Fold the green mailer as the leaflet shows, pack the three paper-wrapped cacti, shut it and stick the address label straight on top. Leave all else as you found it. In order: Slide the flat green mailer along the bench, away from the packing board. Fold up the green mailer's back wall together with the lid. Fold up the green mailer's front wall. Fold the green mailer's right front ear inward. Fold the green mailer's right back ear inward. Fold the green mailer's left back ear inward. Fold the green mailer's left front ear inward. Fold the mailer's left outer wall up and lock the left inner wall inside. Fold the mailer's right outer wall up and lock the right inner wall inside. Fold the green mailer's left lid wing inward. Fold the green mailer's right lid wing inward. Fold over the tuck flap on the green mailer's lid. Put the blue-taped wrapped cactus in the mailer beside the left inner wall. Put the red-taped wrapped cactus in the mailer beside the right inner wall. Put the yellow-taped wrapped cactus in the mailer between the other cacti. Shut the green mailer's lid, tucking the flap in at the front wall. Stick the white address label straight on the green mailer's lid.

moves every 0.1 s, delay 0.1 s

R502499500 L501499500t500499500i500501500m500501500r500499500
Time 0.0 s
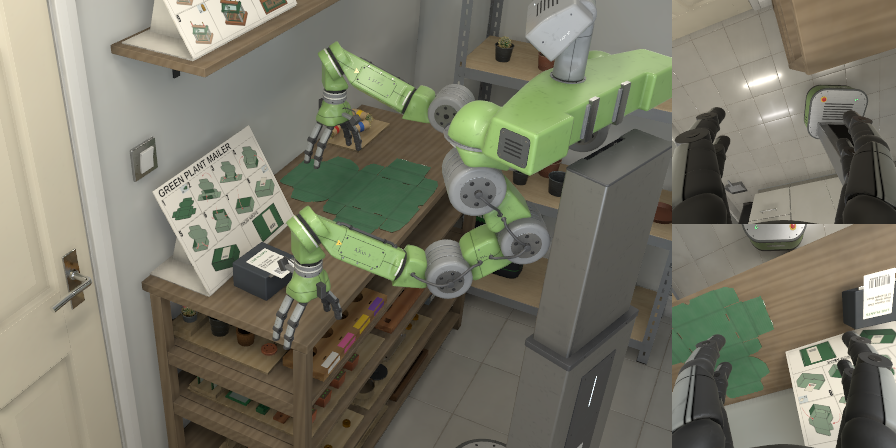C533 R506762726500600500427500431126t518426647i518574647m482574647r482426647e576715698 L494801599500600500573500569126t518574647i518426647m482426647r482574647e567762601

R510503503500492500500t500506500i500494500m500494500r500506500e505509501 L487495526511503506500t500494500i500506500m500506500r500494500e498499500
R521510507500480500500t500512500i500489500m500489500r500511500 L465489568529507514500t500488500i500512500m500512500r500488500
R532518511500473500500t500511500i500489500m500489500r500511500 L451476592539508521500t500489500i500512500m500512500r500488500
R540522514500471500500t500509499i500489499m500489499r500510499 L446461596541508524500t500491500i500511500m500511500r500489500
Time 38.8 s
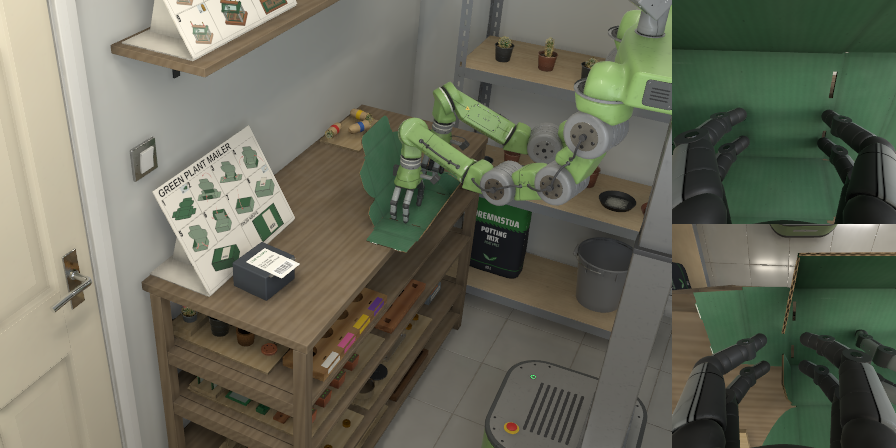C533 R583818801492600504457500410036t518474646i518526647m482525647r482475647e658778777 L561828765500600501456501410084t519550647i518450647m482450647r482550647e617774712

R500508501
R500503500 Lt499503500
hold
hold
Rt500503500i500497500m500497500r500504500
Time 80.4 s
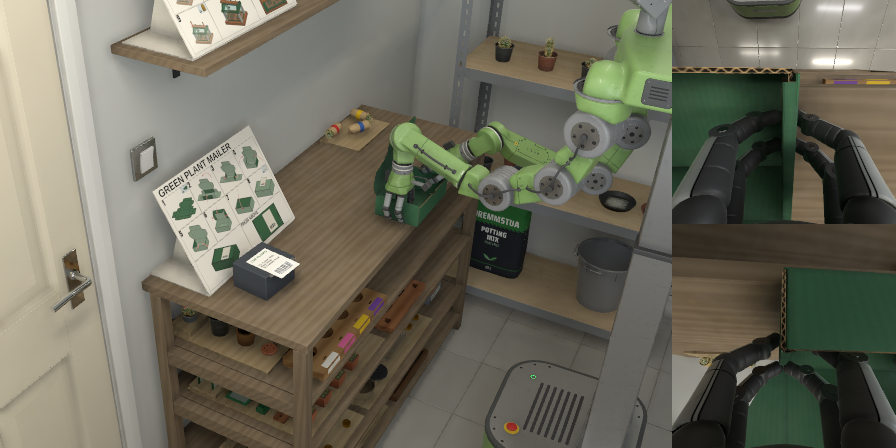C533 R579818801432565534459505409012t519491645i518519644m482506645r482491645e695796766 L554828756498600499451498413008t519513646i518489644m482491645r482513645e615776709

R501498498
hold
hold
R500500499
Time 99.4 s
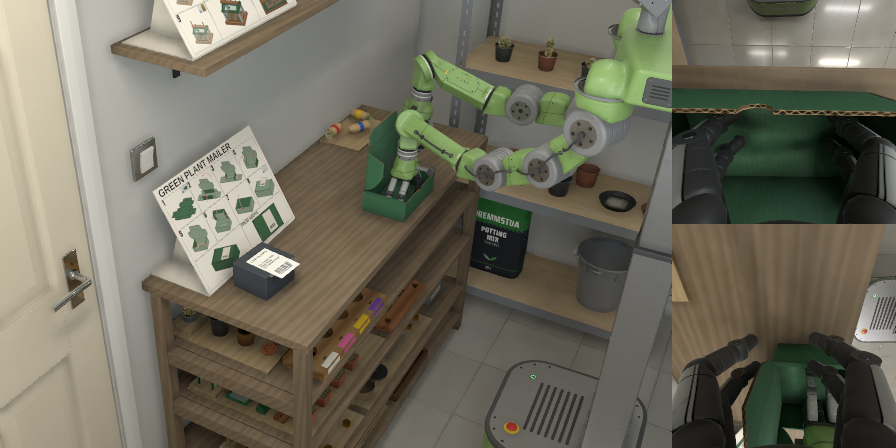C533 R568804823487599497588510453056t518464646i518536647m482536647r482464647e644756792 L559828777499600501452500412095t519556646i518444646m482444647r482556646e613769721

R518502478501500501500
R510502476504500504500r500506499
R501502475508500508500r500508499 Lm500500499
R494503475511500513500r500509499 L502515495i500496501m500501500
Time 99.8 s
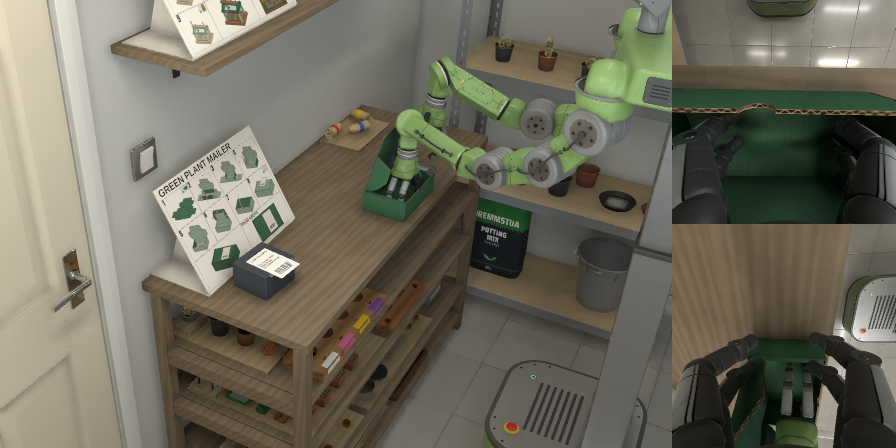C533 R576804814483599501587515453056t518464646i518536647m482536647r482458647e654764784 L560828778499600500452500412094t519556646i518445647m482443647r482557647e612769722

R486502478514500516500r500509499
R479501482515501516500r500508499 Li500496501r500498500
R474500488515501516500
R472501495514500515500r500501500 Li500495501
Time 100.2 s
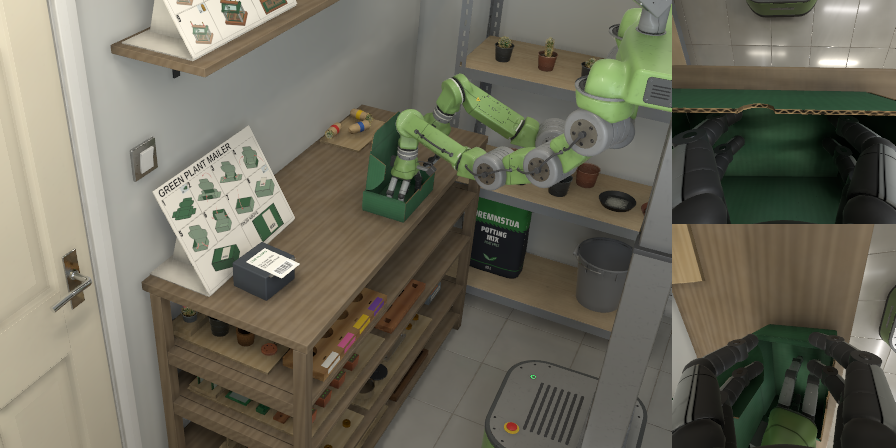C533 R569805805461589522579545458056t518464646i518536647m482536647r482469646e664776773 L559828777499600500452500412095t519555646i518445647m482444647r482556647e612768722

R473500501512500514500r500499500 Li500496501
R476500506508500512500r500497501
R483500507505499509500r500495501 Lr500500501
R492500504r500493501
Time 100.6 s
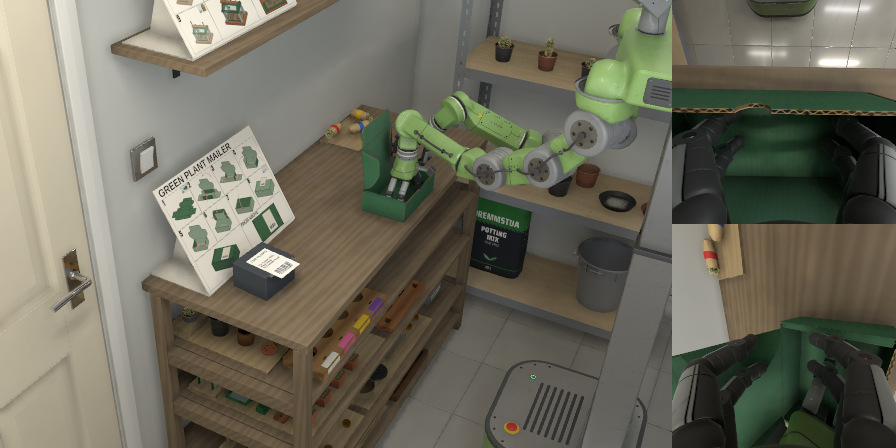C533 R559804806446577534569563465056t518464646i518536647m482536647r482471646e665780771 L559828777500600501452500412096t519555646i518443647m482444647r482555646e612769722

Rr500492501 Lr500501501
Rr500492501
R506500500500501499500r500492501 Li500497500
R520499497500501497500r500492501
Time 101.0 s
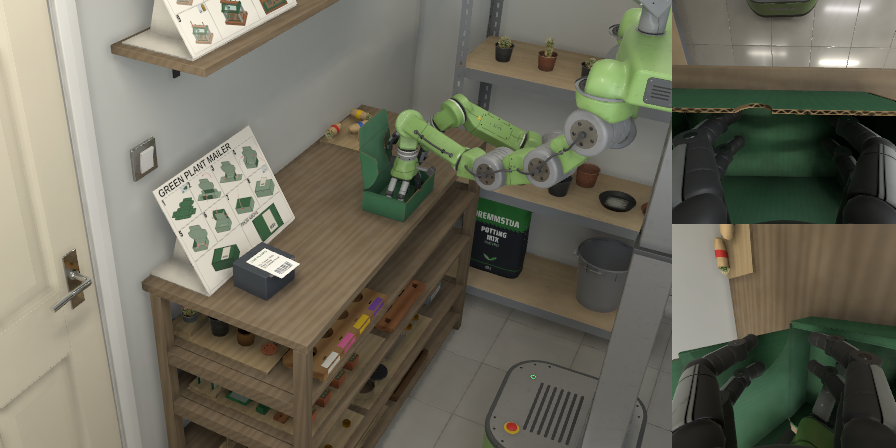C533 R557804806443574535567567467056t518464646i518536647m482536647r482468646e665780771 L559828777500600501452500412096t519555646i518444647m482444647r482555647e612769722

R532497495496500492500r500493500
R538495496490500486500 Lr500501501
R536495495486502483500r500498500
R530497490483504482500
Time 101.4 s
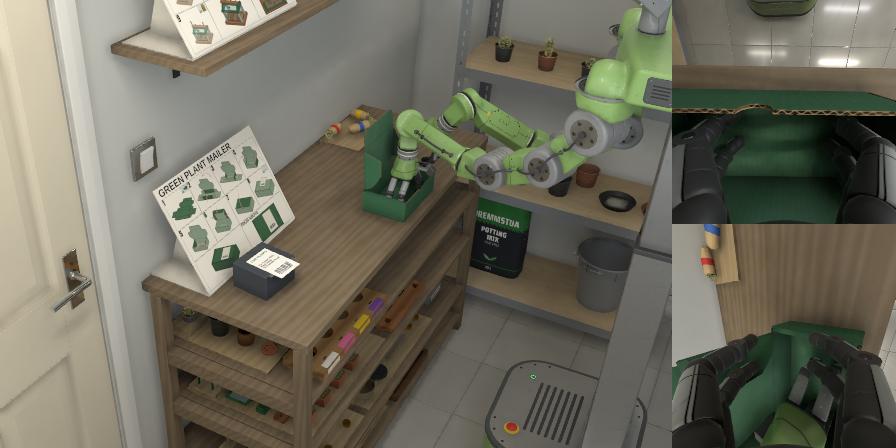C533 R570802805452582531573557463056t518464646i518536647m482536647r482460647e670780771 L559828777499600500452500412096t519556646i518444646m482444647r482555647e612769722

R514491489488504490500r500503500 L503514496500500499500
R490477492499502505500r500504500 L502513496502500497500r500501500
R475467495508499515500r500504500 L502511495505499496500
R471464496512498519500 L501509494507500495500i500499500r500500501
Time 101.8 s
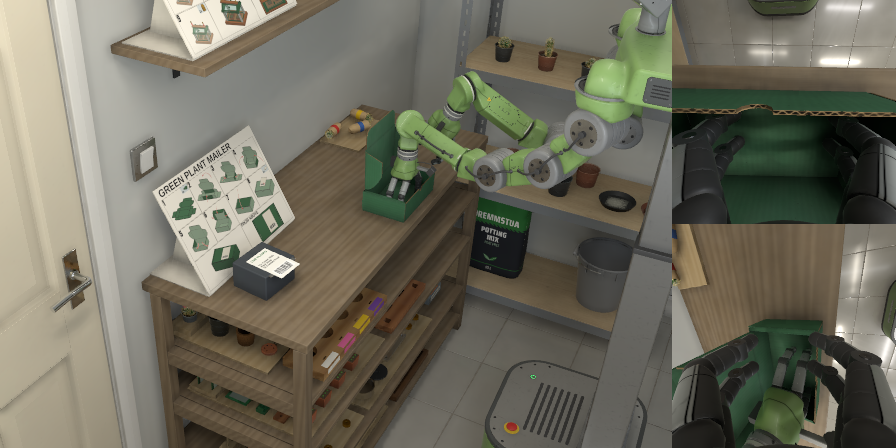C533 R576797801461590521576544453056t518464646i518536647m482536647r482461647e667775772 L559828778500600502452501412098t519556646i518442647m482444647r482557646e613769721

R473462496513498520500 L501508494508500493500i500502500
R476460496512499520500 L501508494509500493500t499499501i500503500
R473465502512499520500 L502508494510500493500r500500502
R465476511512498520500 L502508494510500493500
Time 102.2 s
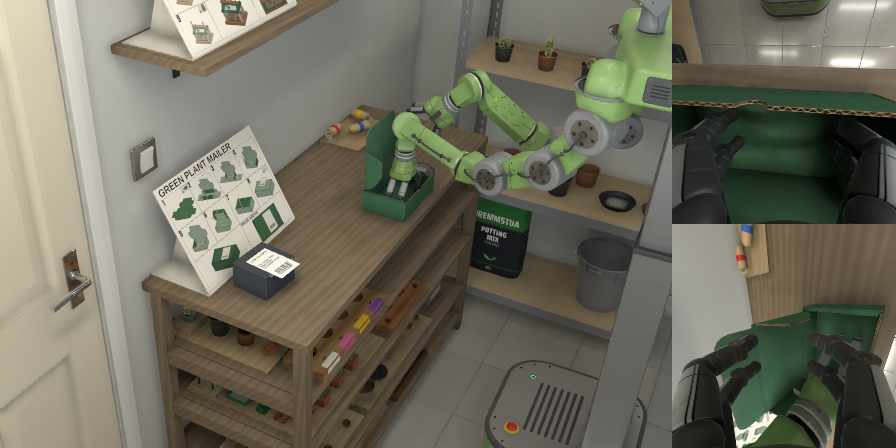C533 R564780800437570534560571465056t518464646i518536647m482536647r482464647e667777769 L559827777504599510453511412097t519556646i518443647m482444647r482556646e612771718

R468493513510498517500 L502509495508500494500
R483511508507499511500
R488519507506500510500 L503512496503501496500
R480516512508500514500
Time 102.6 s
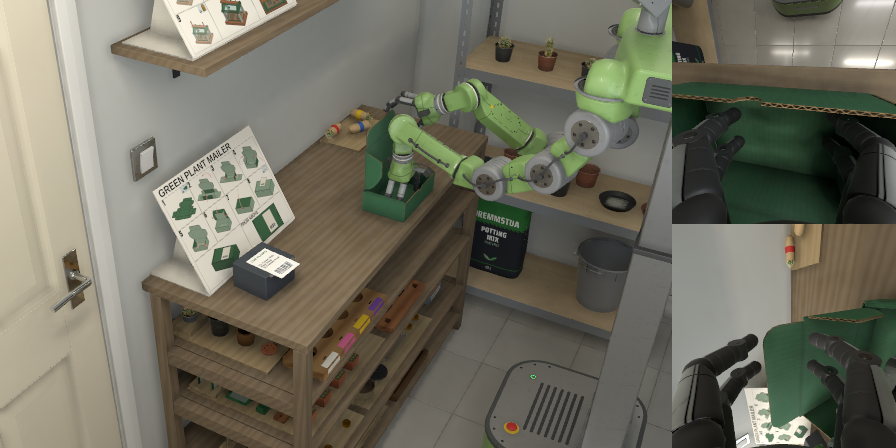C533 R551775804423548541542588477056t518464646i518536647m482536647r482464647e667781769 L559825777507598517454519413096t519555647i518444647m482444647r482555647e611772715

R476511514509500517500
R482512509509500516500 Lt499501500
R490515505508500515500
R494518503508500515500t500502500i500501500m500501500r500502499
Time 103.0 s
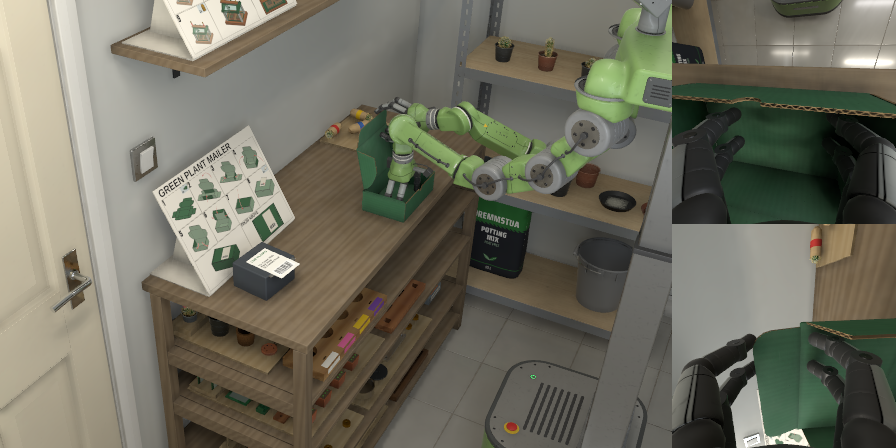C533 R543779809415525546522597488057t518462646i518535646m482535647r482462647e669786769 L559825777508598517453519414095t519555647i518444647m482444647r482555647e611772715

R498523501508500513500t501503500r500503499
R503529498506500510500t501504500i500504501m500504501r500504499 Lr500502500
R507533495502500504500t500506499i500497500m500497500r500508499
R512533492498500496500t499515498i500482497m500482497r500520497
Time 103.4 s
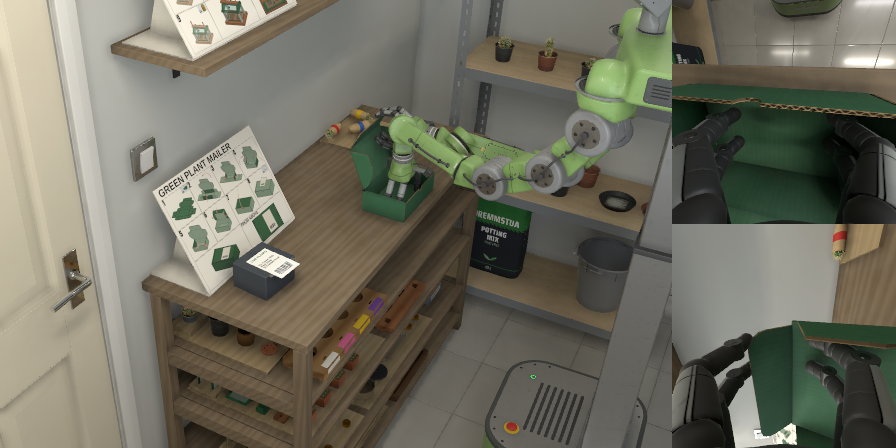C533 R543785809412503547502600499060t519458647i518535646m482535646r482458647e673792769 L559825777508598517453519414096t518555647i518444647m482444647r482556647e611772715

R514527492496500491500t499525495i500467490m500467490r500533492
R514524493495500489500t500526493i500468487m500467487r500535489
R510520496493501486500t500510498i500488496m500488496r500517496 Lt500501500
R504517499491501482500t500504501i500499503m500499503r500509499
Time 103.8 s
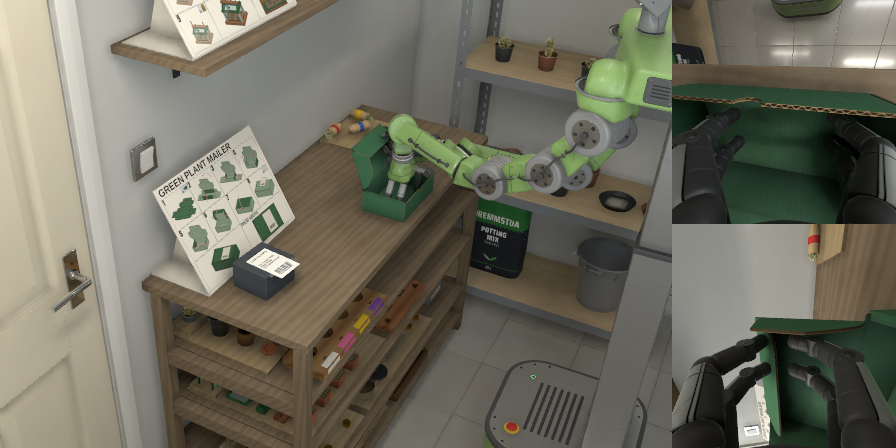C533 R548795806412512546511599494010t518481643i518507639m482507639r482481643e679793767 L559825777508598517453519414096t518556647i518444647m482444647r482556646e611772715

R498512501491500482500t500486505i500527510m500527510r500481507
R495509502493500486500t500481504i500530508m500530508r500475506
R494506502496500491500t500479502i500526504m500526504
Rt500488501m500514501r500485501
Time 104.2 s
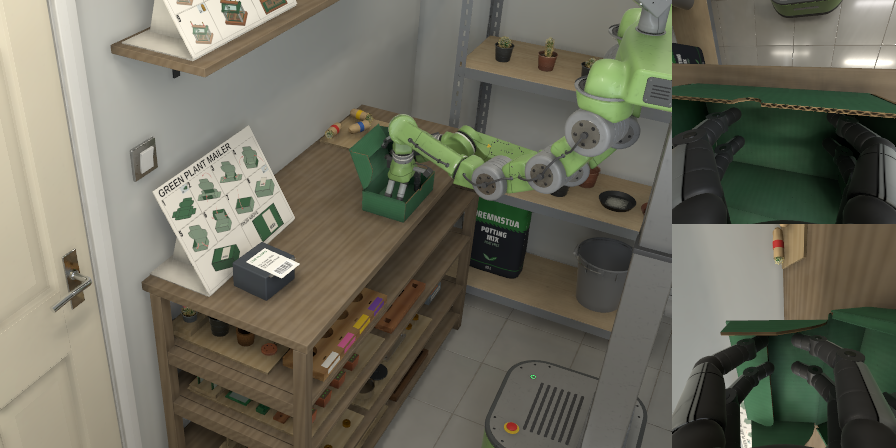C533 R549802806418537544533593482034t518472646i518522646m482522646r482476646e675790768 L559825777508598517453519414096t518556647i518444647m482444647r482556646e611772715

R498499500499500499500t500498500r500488501 L503512496
Rt500503500r500490501
R507494496499500499500r500492501
R521485490499500497500t500502500m500501500 Lr500501501
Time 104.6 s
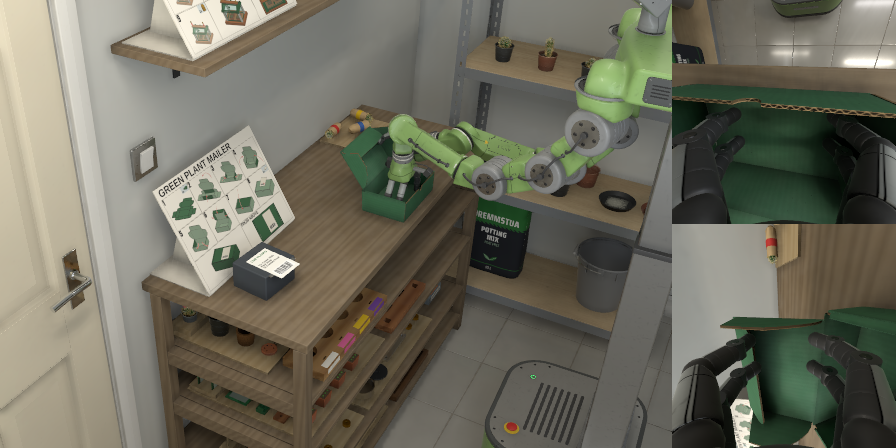C533 R548802806419541543536591481058t518462647i518535646m482535647r482463646e674789768 L559825777508598517453519414096t518556646i518444647m482444647r482556646e611772715

R524484488499500497500t500503499r500496500
R513491494t500504499 Lt500502501
R502498499499501499500r500499500
Rt500500501r500501500
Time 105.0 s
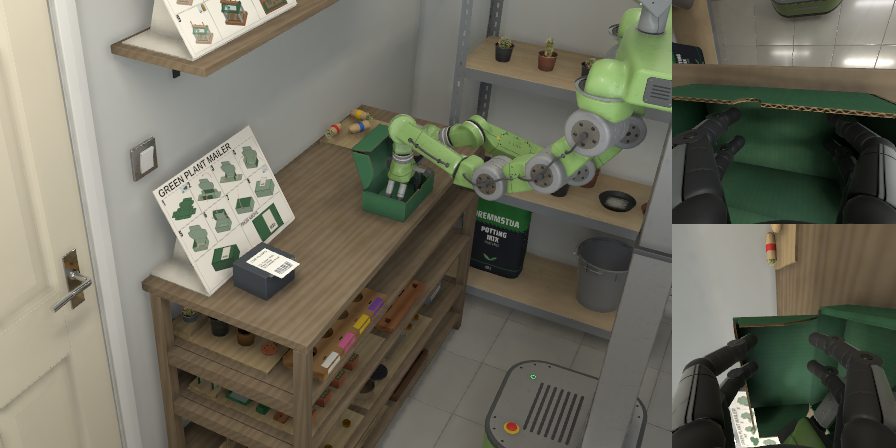C533 R556797802420543542539590480056t518464646i518536646m482536647r482459647e680789767 L559825777508598517453519414096t518556647i518444647m482444647r482556647e611772715

Rt500499500r500504500 Lt500502500
Rt500499500r500504500
Rr500504500
R504499498500500499500
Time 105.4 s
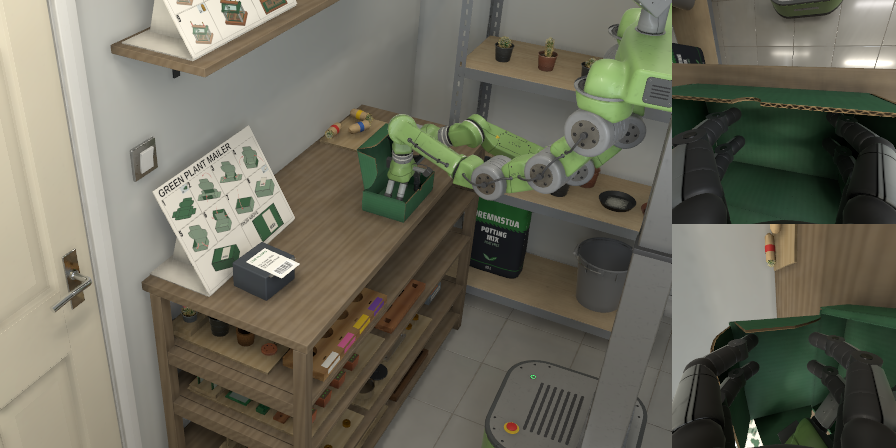C533 R556797803421544542539590479056t518464646i518536646m482536647r482462647e679789767 L559825777508598517453519414096t518555647i518444647m482444647r482556647e611772715

R514495494498500496500
R522491490496500493500
R524489488496500492500
R524490491495500490500
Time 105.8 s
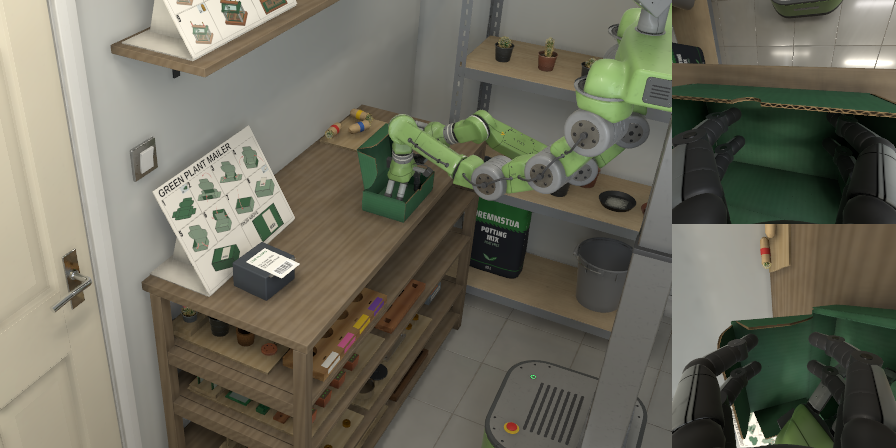C533 R563794800424551540545586476056t518464646i518536646m482536647r482464647e683788767 L559825777508598517453519414096t518556647i518444647m482444647r482556647e611772715

R525493499494500488500
R525495506493500486500
R525495508492500485500 L503513496503500497500
R521496507493500487500 Lt500503499
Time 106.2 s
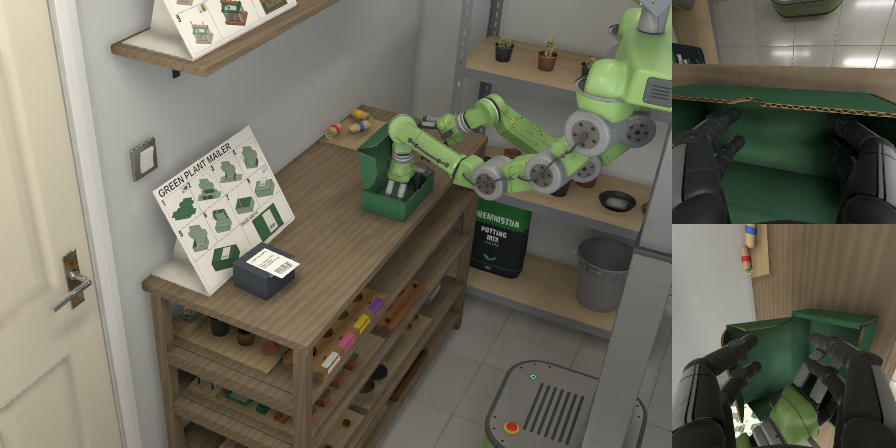C533 R574791800434567535559574469056t518464646i518536646m482536647r482464647e682784768 L559825777508598517453519414096t518556647i518444647m482444647r482556647e611772715

R511498503 Lr500502500
R503500500499500497500
L503512496
Lr500501501
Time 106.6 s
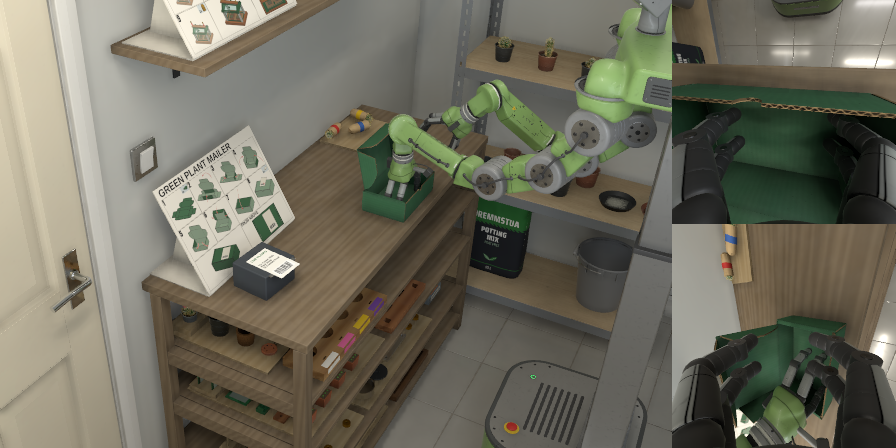C533 R579791801441574531566567465056t518464646i518536646m482536647r482464647e681783768 L559825777508598517453519414097t518556646i518444647m482444647r482557646e611772715

Lt500502500
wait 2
R500500498
Lt500501501r500500502
hold
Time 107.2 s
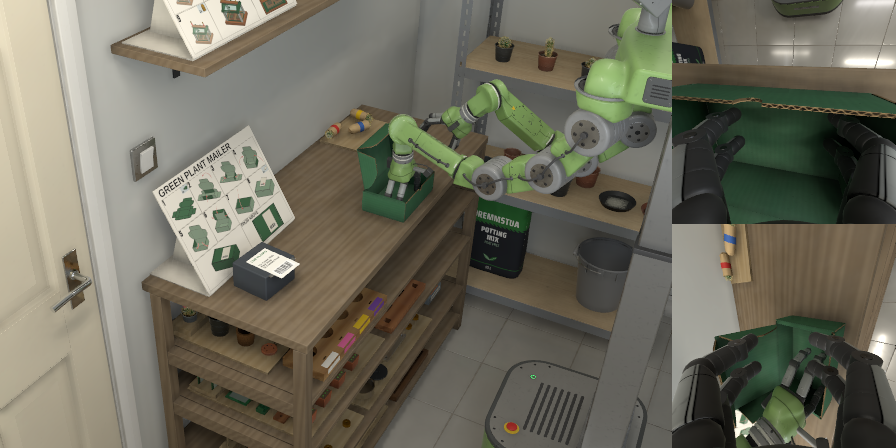C533 R579791801441574531566567465056t518464646i518536646m482536647r482464647e681783768 L559825777508598518454519414097t518556646i518444647m482444647r482557646e611772715

hold
R506502511t500498500i500502500m500502500r500498500 L502504497r500500501
R513505525t500496500i500504500m500504500r500496500 L500497499502500499500
R520507534499501500500 L499494501500499515500r500501500
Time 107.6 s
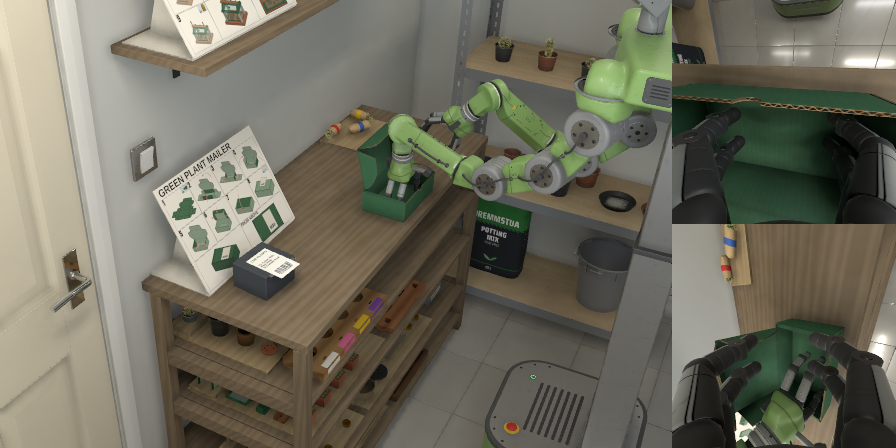C533 R581792804441575531566567465058t518463646i518536646m482537647r482463647e682783769 L559825777508598518454519414097t518556647i518444647m482444647r482556647e611772715

R524507540497503499500 L499488502498497529500t500499500i500501500m500501500
R524507543494507497500e498494510 L504479500499498523500t500494500i500507500m500508500r500494500e522515495
R520507545490511495500 L506470497500499509500t500499500i500500499m500499500r500501499
R515508546488512493500 L504465491i500498500m500498500r500501500
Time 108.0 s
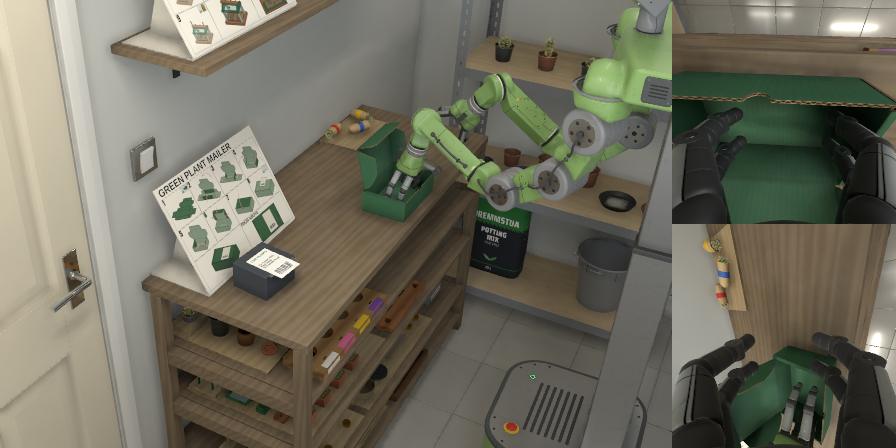C533 R590795823445578530565562456063t518460646i518539646m482540647r482460647e685783772 L558818777479597516452504412091t518554647i518447647m482448647r482554647e621779713

R512510547488513493500 L501463484499502500500r500502500
R511509547488513493500 L496469472496515503500r500501499
R513508547488513493500 L493478462493528506500
R514507547488512494500 L490486456492535509500
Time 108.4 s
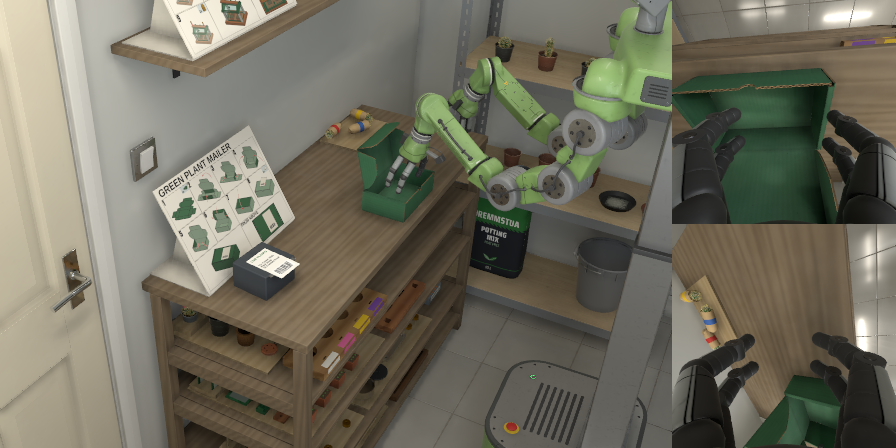C533 R596800846461590521559542431063t518460646i518539646m482540647r482460647e674776787 L557803766477596516435497424096t518556647i518444647m482445647r482556647e622777708

R514508546489512494500 L486489455491537510500
R514508547489513494500 L481491457490538509500
R513509547488513493500 L476493460490538509500
R512509548488512493500e490486525 L471494463491537510500e493493483
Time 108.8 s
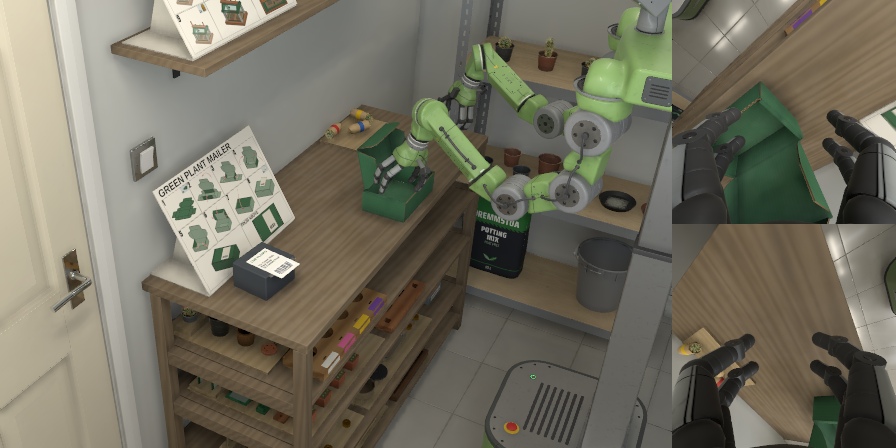C533 R602805867473596509548522415063t518460646i518539646m482540647r482460647e666766804 L549799748472594518406478472096t518556647i518444647m482445647r482556646e622777699

R511509546489512494500 L469493467491538510500
R509507538488512494500 L475494473491538510500
R508503527489512494500 L482495480492535510500
R505501512494507496500 L491497489495522506500
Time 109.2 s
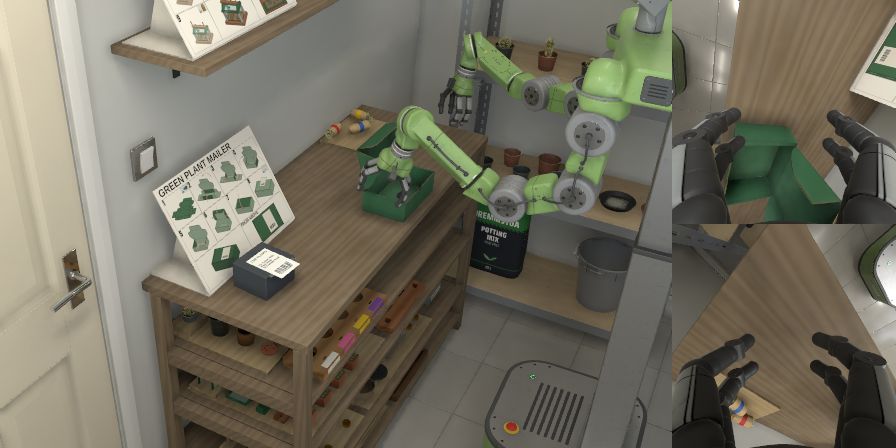C533 R606808883482598497535503406063t518460646i518539646m482540647r482460647e662757819 L538797737470593521409466523096t518556647i518444647m482445647r482556646e619775694

R502498502 L498499495
hold
hold
hold
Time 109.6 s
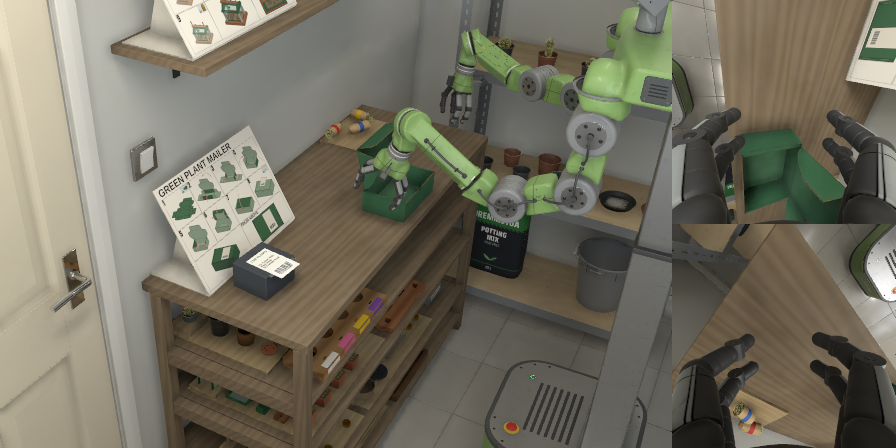C533 R607808885484599494531500405063t518460646i518539646m482540647r482460647e660752824 L537797735470593523414463535096t518556647i518444647m482445647r482556646e618774693

R500500499
B501497502
B506489511
B512478525
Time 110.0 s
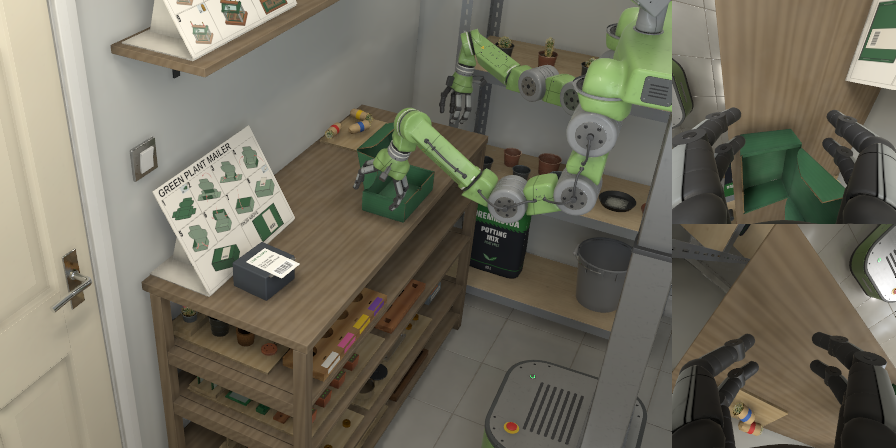C533 R606808885484599495531500405063t518460646i518539646m482540647r482460647e660752824 L537797735470593522414463534096t518556647i518444647m482445647r482556646e618774693

B519467538
B525458548
B529452555
B531448560
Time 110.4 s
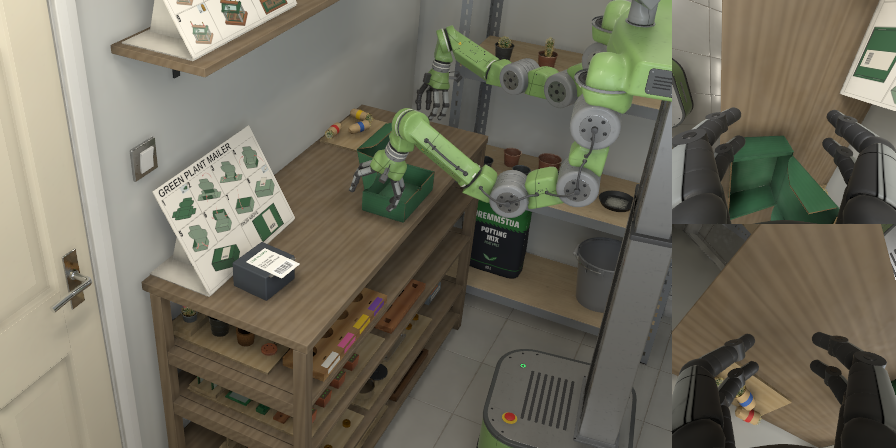C533 R584808890484599493543500410063t518460646i518539646m482540647r482460647e647752835 L533797733467593519410463523096t518556647i518444647m482445647r482556646e619774701

B532447561
B532449561
B530452557
B526458550
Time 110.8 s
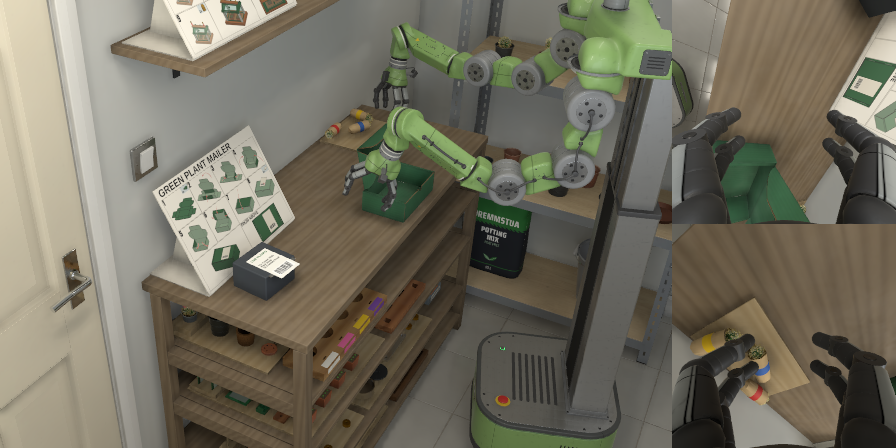C533 R545808894486599489561500420063t518460646i518539646m482540647r482460647e615752853 L528797730464593511407463505096t518556647i518444647m482445647r482556646e619774716

B520465540
B514475529
B508486516
L504498497500500501500
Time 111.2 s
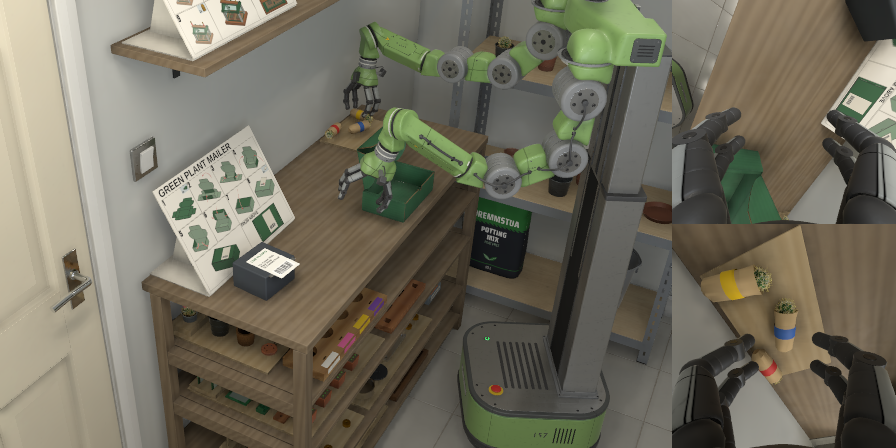C533 R527809893488599488567499426063t518460646i518539646m482540647r482460647e603752858 L525797728463593508407464496096t518556647i518444647m482445647r482556646e618774721

hold
hold
hold
hold
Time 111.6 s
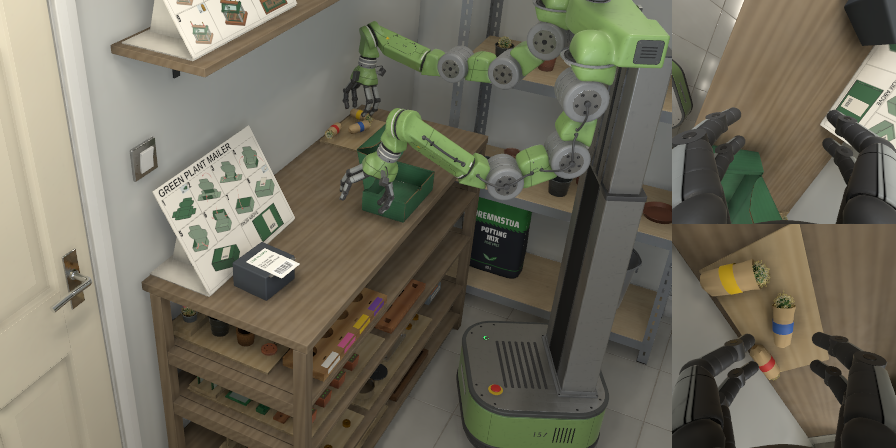C533 R528808891487599489568500426063t518460646i518539646m482540647r482460647e602752858 L527797726463592508407463496096t518556647i518444647m482445647r482556646e618774722

hold
hold
hold
hold
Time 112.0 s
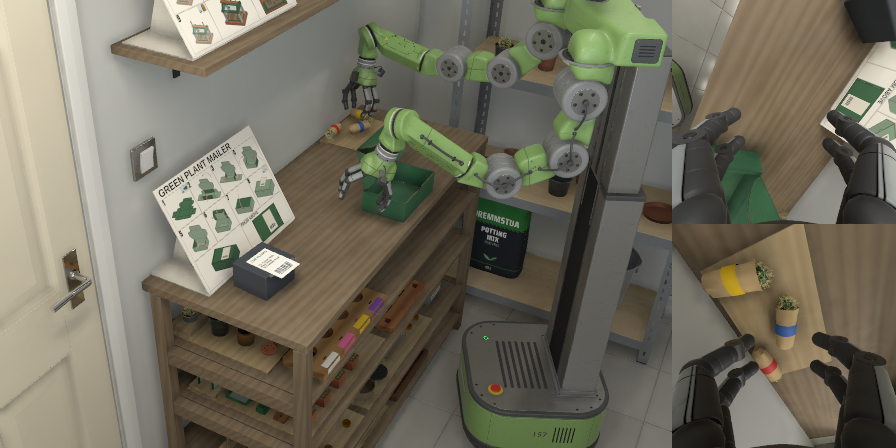C533 R527809892488599488568500426063t518460646i518539646m482540647r482460647e601752858 L526797728463593507407463496096t518556647i518444647m482445647r482556646e618774722

hold
R505513499500504500500t500505500i500495500m500495500r500505500
R508528501500508500500t500511500i500490500m500489500r500511500
R507533501t500504499i500494499m500493499r500507499
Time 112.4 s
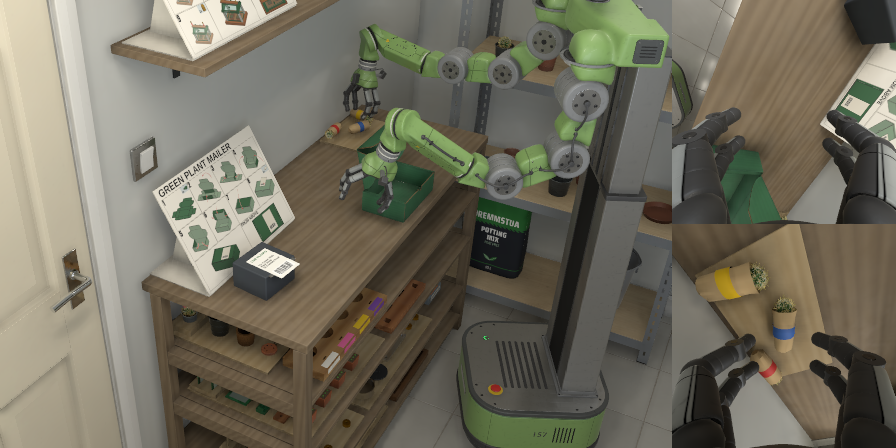C533 R529812892487599489565500424059t518463646i518537646m482537647r482462647e602753858 L526797727463592508407463496096t518556647i518444647m482445647r482556646e618774722

R503528500t500514497i500479495m500479495r500521495
R502516499t500503500i500497500m500497500r500503500
Rt500507499i500491499m500491498r500509498
Rt500497502i500506503m500506502r500494502
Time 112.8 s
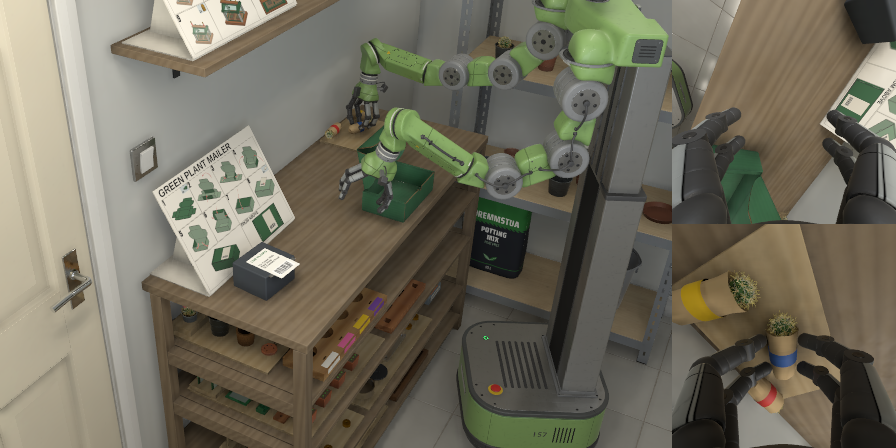C533 R530822892487599489562500422035t518473645i518524645m482524645r482476645e604758858 L526797727463593508407463496096t518556647i518444647m482445647r482556646e618774722

R501499498
R501499499
Rt500502500i500497500m500498501r500502501
R501501500t500505500i500494500
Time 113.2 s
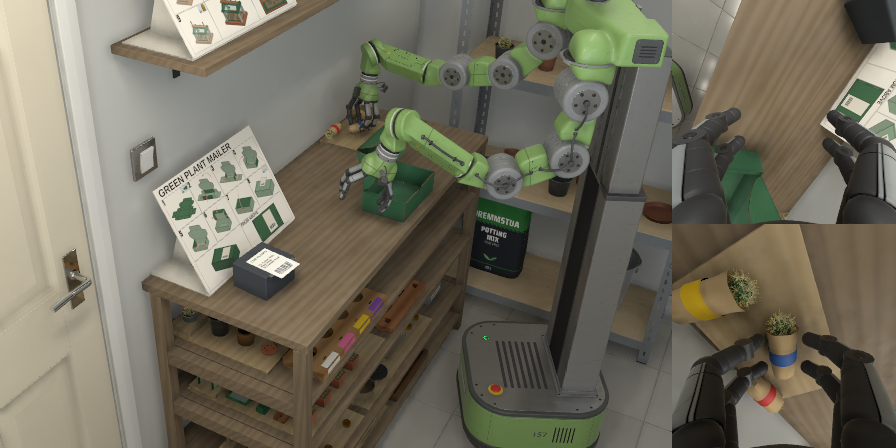C533 R530822892487599489562500422040t518471647i518528647m482528646r482472646e604759858 L526797727463593508407463496096t518556647i518444647m482445647r482556646e618774722

R501503499t500505500m500495500r500505500
R501502499t500505500i500495500m500495500r500505500
Rt500501500i500499500m500495500r500505500
Rt500502499i500496499m500497499r500503499
Rt500505498i500491497m500492497r500507497
